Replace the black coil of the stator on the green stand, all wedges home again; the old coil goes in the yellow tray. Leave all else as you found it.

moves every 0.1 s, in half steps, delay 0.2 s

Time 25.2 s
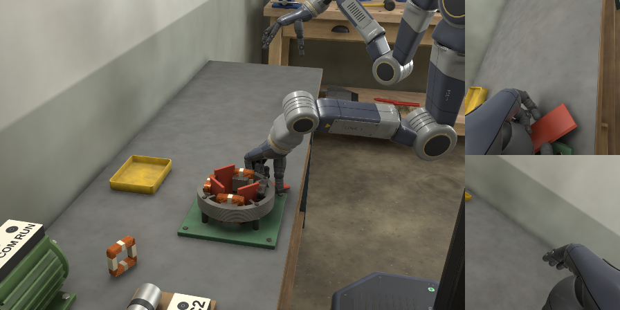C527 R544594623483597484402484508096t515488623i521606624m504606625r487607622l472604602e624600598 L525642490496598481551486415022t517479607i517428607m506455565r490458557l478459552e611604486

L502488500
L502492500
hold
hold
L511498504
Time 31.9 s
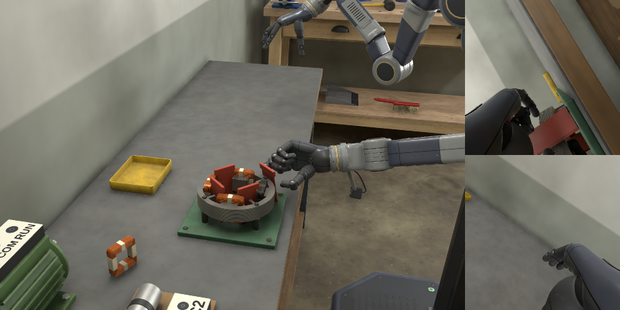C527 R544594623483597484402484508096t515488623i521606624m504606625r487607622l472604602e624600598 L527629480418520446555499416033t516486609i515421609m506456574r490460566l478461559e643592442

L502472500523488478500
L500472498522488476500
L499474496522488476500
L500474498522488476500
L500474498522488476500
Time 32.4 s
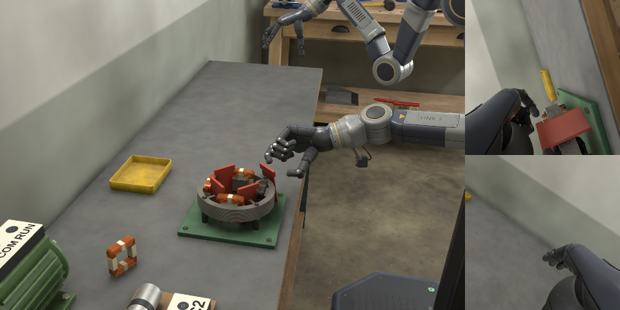C527 R544594623482597484402484508096t515488623i521606624m504606625r487607622l472604602e624600598 L529623480429543444563502422033t516486609i515421609m506456574r490460566l478461560e646593447

L499474496524488476500
L499474494524490476500
L496474490524490476500
L492474485524492474500
L484474474522496476500
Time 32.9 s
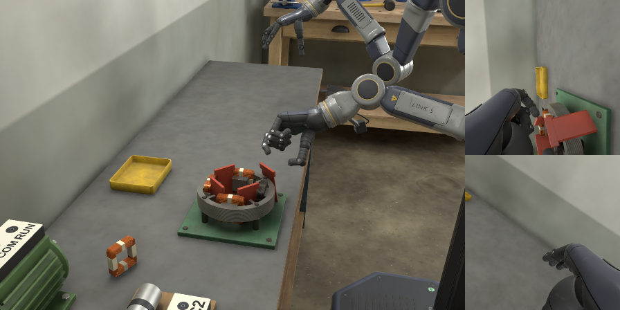C527 R544594623482597484402484508096t515488623i521606624m504606625r487607622l472604602e624600598 L529616479450571450572503431033t516486609i515421609m506456574r490460566l478461560e639597450

L476474463523504478500
L470482450518514487500
L462492439510522496500
L459496434504526501500
L461496437505526503500
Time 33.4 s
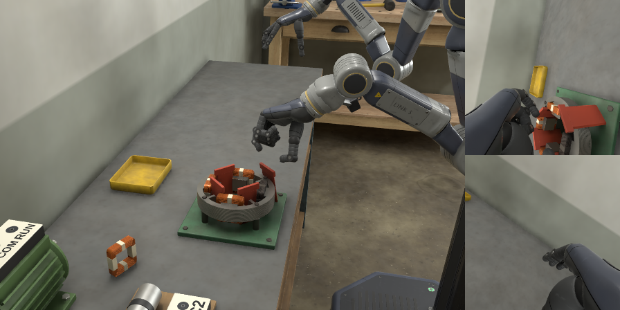C527 R544594623482597484402484508096t515488623i521606624m504606625r487607622l472604602e624600598 L523611470463587467570503428033t516486609i515421609m506456574r490460566l478461560e625604467

L468498451503522504500
L476498463501516504500
L489498480500508502500
hold
hold
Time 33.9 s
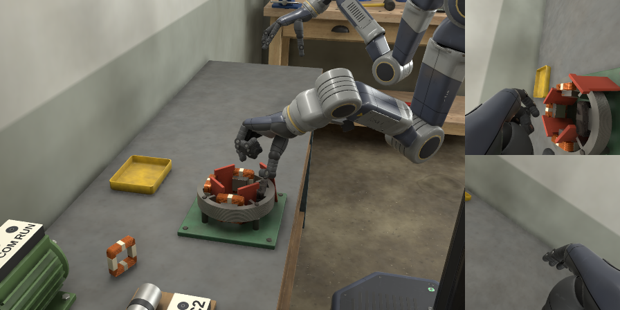C527 R544594623483597484402484508096t515488623i521606624m504606625r487607622l472604602e624600598 L513611457455586478554507416033t516486609i515421609m506456574r490460566l478461560e602604483

hold
hold
Lt500502503i499497505
Lt501508511i499489513
Lt501517514i499480514
Lt497521511i501482509
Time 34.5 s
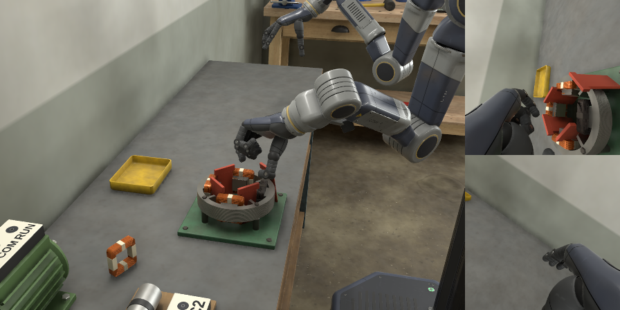C527 R544594623483597484402484508096t515488623i521606624m504606625r487607622l472604602e624600598 L513611457455586478554507416034t516486609i515420611m506456574r490460566l478461560e601603483

Lt499516504i501487501
Lt499509499
hold
hold
hold
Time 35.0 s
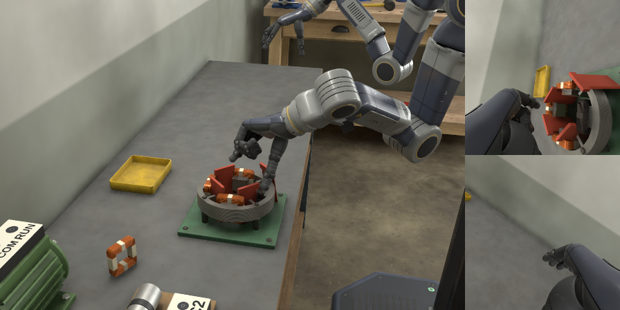C527 R544594623482597484402484508096t515488623i521606624m504606625r487607622l472604602e624600598 L513611457455586478554507416069t515510624i515395624m506456574r490460566l478461560e601603483

L502502498t500488502i500512502
L502504498t500481502i500518502
L502504500i500516501
L502504500t500488500i500512500
L502504500t500488500i500512500
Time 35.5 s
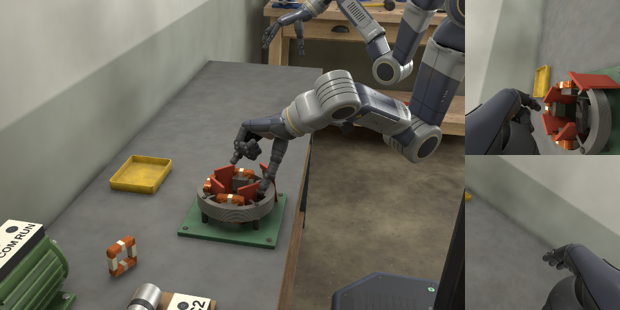C527 R544594623482597484402484508096t515488623i521606624m504606625r487607622l472604602e624600598 L513611457455586478554507416062t515505624i515401625m506456574r490460566l478461560e601603483

L502504500t500487500i500512500
Lt500489500i500512500
Lt500491500i500505500
Lt500499500i500505500
Lt500497500
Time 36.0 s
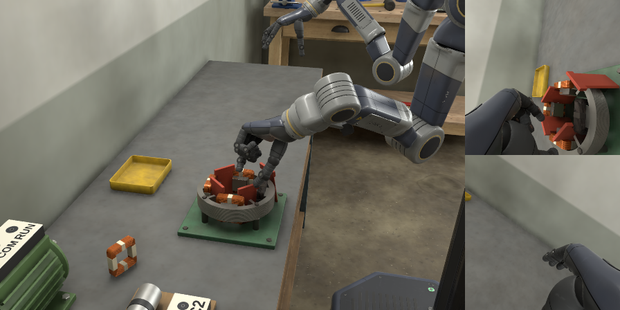C527 R544594623482597484402484508096t515488623i521606624m504606625r487607622l472604602e624600598 L513613457455586478554507416028t515483625i515423625m506456574r490460566l478461560e602604483

Lt500498499i500505499l501500499
Lt500498500i500501500l501500500
L502502498t500496499i500504499
L504518497500502500500t500499500i500501500
L504532497t500494499i500506499m500500498r500500498l500500499
L504536499t500501500i500499500m500500501r501500500l500501500
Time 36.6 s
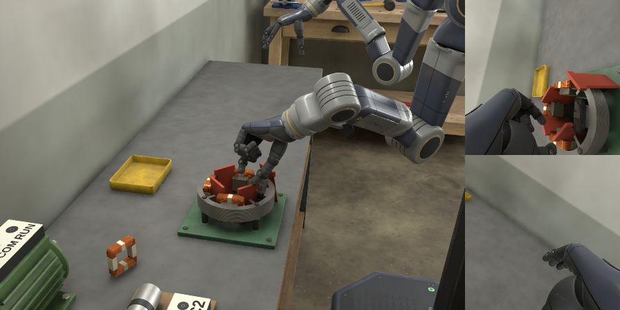C527 R544594623482597484402484508096t515488623i521606624m504606625r487607622l472604602e624600598 L513613457455586478554507416018t515476624i515431625m506456574r490460566l479461560e602604483

L504532499500500502500t500497500i500503500m501500500r500500499l500500499
L504520499t500499501i500500501m500500502r500500501l500500501
L502510500t500497501i500502501
Lt500496500i500504500
Lt500495500i500505500
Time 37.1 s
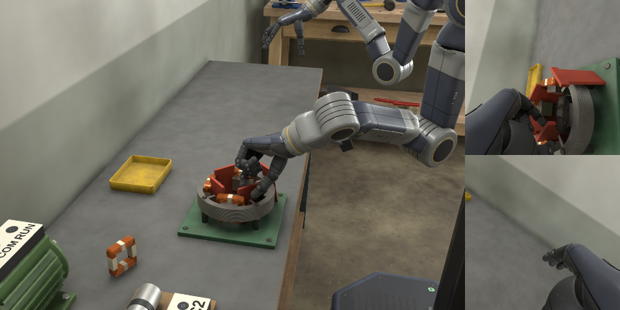C527 R544594623482597484402484508096t515488623i521606624m504606625r487607622l472604602e624600598 L513621457454586478553507416012t515472624i515434625m507457574r490460565l479461559e608605480

Lt500495500i500506500
Lt499496500i500505500
Lt500495500i501506500
Lt500495500i501506500
Lt500495500i501506500
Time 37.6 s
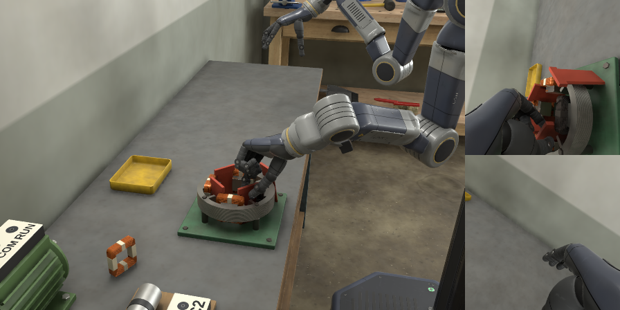C527 R544594623483597484402484508096t515488623i521606624m504606625r487607622l472604602e624600598 L513621457454586478553507416003t515466625i516440626m506457575r490460566l478461560e609605480

Lt500495500i500504500
Lt500497499i500504499
Lt501493497i501508497m500500498r500500498l500500498
L502498498t501489496i502512495m500500497r500500497l501500497
L502484498t501488496i502512495m500500497
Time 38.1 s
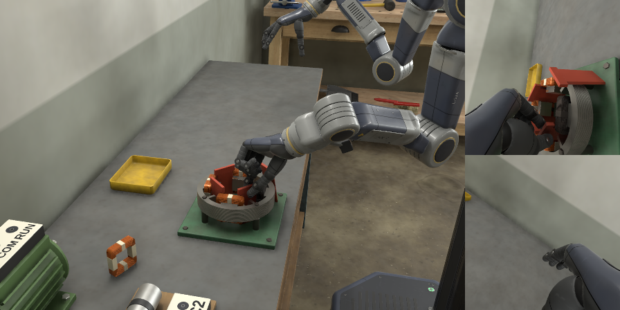C527 R544594623482597484402484508096t515488623i521606624m504606625r487607622l472604602e624600598 L513621457454586478553507416000t515462625i516444627m506457575r490460566l478461560e609605480

L502466500t501487496i502512496m500500497r500500497l501499497
L502448500t501488496i502512496m500500497r500500497
L502434500m500500497l500500498
L502424500i502513495m500500497r500500497l500500498
L504426497498500498500e428480520
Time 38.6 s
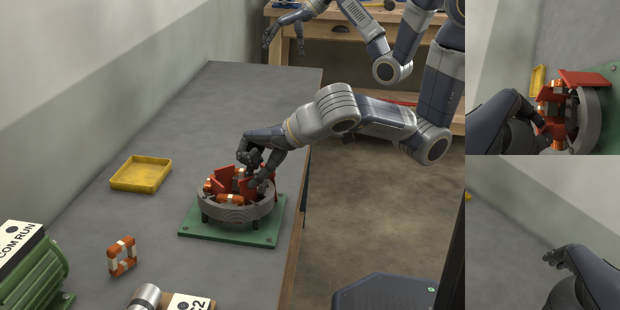C527 R544594623482597484402484508096t515488623i521606624m504606625r487607622l472604602e624600598 L513615457454586478553507416000t515461624i516445626m506456570r490460562l479460556e604604482

L513448480489500492500m500500497r500499497l500499498e437480512
L524478464479500485500
L526514461479500485500m500500497r500499498l500499498
L521542470484500488500
L512560484491500493500
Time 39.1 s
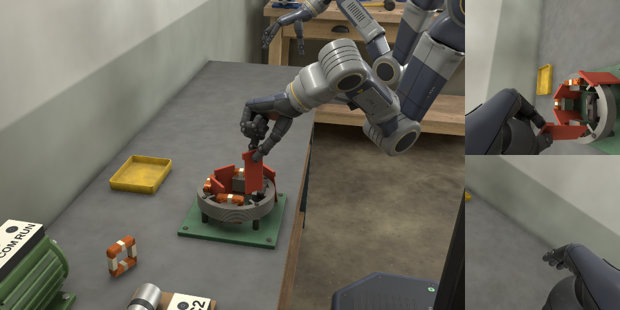C527 R544594623483597484402484508096t515488623i521606624m504606625r487607622l472604602e624600598 L516600453459586471553497416000t515461624i516446626m506456566r490459558l478459553e589600484

L504566497496500499500m500499498r499499499l500499499
L500556502
L500540502
L502520502
hold
